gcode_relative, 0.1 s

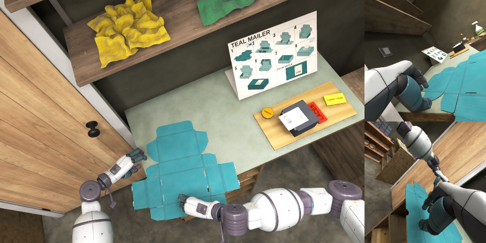R 529 225 47, 38 14 -92, 50 80 33, 30, tips 21 33 153, 30 82 154, 6 83 154. L 770 391 70, 29 -47 -84, -47 70 -55, 31, tips 21 -33 153, 30 -83 155, 6 -84 154. Base. Camera 335 148 1200, 44 0 -90, -29 -95 -15

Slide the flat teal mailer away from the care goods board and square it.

T1 G91 G1 X-0.8 Y0.9 Z-0.1 A0.0 B0.0 C0.0 S30.5
T2 G91 G1 X21.2 Y-4.7 Z-0.1 A-0.8 B-0.7 C-1.1 S32.0
